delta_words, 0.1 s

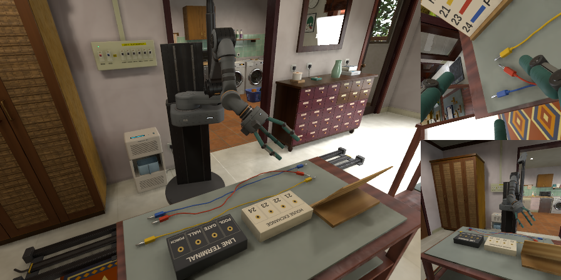R 285 394 705, 72 61 -32, -63 39 -67, 98. Base. Camera 521, -2 44 90, 100 4 0

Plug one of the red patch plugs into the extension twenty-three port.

R left 1 down 19 tipaway 0 close 40 B500500500
